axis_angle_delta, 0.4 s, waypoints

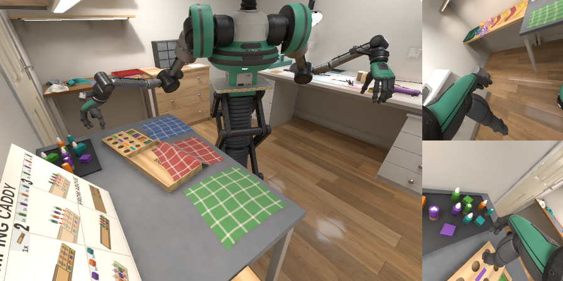R 83 -696 122, -1 1 -100, -41 -91 0, 51, tips 15 14 124, 24 79 125, 6 80 125, -10 40 66, -21 39 60. L 240 503 221, 0 0 -100, -94 34 0, 96, tips 15 12 123, 21 -106 124, 4 -106 125, -13 -107 122, -28 -104 102. Base. Camera 940 -320 512, -84 14 -52, 18 98 -2

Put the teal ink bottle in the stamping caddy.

right position: 5.3 -8.8 -1.3; rotation: -0.01 0.01 -1.00 26.2; gripper: 4.6; thumb: 0.0 0.1 0.0; index: 0.0 -0.2 0.0; middle: 0.0 -0.2 0.0; ring: 0.0 0.0 0.0; little: 0.0 0.0 0.0
left position: 0.0 0.0 0.0
base: 0.0 0.0 0.0
